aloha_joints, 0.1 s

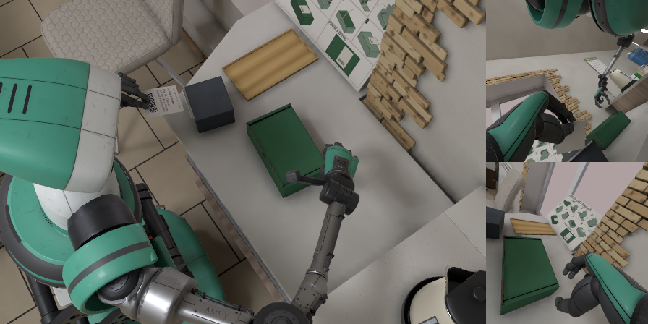R joints 110 55 -115 99 112 -26 -12, 569 -130 862, 1 24 -97, 72 67 17, 44, tips 15 17 125, 24 76 126, 6 76 125, -10 40 66, -21 39 60. L joints -54 13 33 125 -26 69 58, 255 265 861, 72 -59 -36, -24 28 -93, 0, tips 14 -40 124, 24 -50 125, 6 -52 125, -10 -42 56, -22 -42 51. Torso joints 198. Base. Camera 186 -527 2041, 16 39 -90, 88 -48 -5
[-0.935, 0.235, 0.582, 2.173, -0.459, 1.210, 1.017, 0.00, 0.014, -0.040, 0.124, 0.024, -0.050, 0.125, 0.006, -0.052, 0.125, -0.010, -0.042, 0.056, -0.022, -0.042, 0.051, 1.912, 0.962, -1.999, 1.725, 1.948, -0.461, -0.210, 0.46, 0.015, 0.017, 0.125, 0.024, 0.076, 0.126, 0.006, 0.076, 0.125, -0.010, 0.040, 0.066, -0.021, 0.039, 0.060, 0.198, 0.000, 0.000, 0.000]

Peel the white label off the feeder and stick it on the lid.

[-0.938, 0.193, 0.522, 2.249, -0.449, 1.167, 1.020, 0.00, 0.016, -0.054, 0.119, 0.021, -0.042, 0.122, 0.005, -0.046, 0.121, -0.010, -0.042, 0.057, -0.021, -0.042, 0.050, 1.911, 0.961, -1.999, 1.724, 1.948, -0.461, -0.210, 0.46, 0.015, 0.017, 0.125, 0.024, 0.077, 0.125, 0.006, 0.076, 0.125, -0.010, 0.040, 0.066, -0.021, 0.039, 0.060, 0.198, 0.000, 0.000, 0.000]
